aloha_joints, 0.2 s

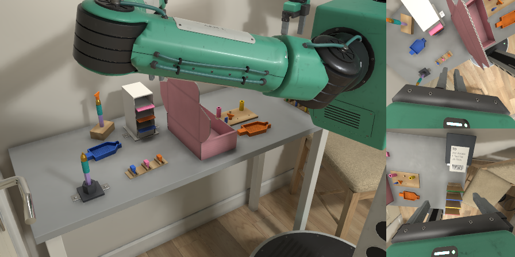R joints 91 70 -77 128 -81 101 -121, 435 -320 265, 0 0 -100, 0 -100 0, 110. L joints 119 58 -112 115 107 -89 -5, 502 296 277, -4 0 -100, -85 -53 3, 17. Torso joints 616. Base. Camera -179 882 667, 58 -62 -53, -73 -68 0
[2.082, 1.018, -1.950, 2.006, 1.864, -1.545, -0.080, 0.15, 1.589, 1.221, -1.346, 2.227, -1.418, 1.758, -2.120, 1.00, 0.616, 0.000, 0.000, 0.000]

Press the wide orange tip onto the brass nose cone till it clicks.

[2.115, 0.880, -1.923, 2.006, 1.954, -1.527, 0.277, 0.15, 1.588, 1.221, -1.346, 2.228, -1.418, 1.757, -2.120, 1.00, 0.616, 0.000, 0.000, 0.000]
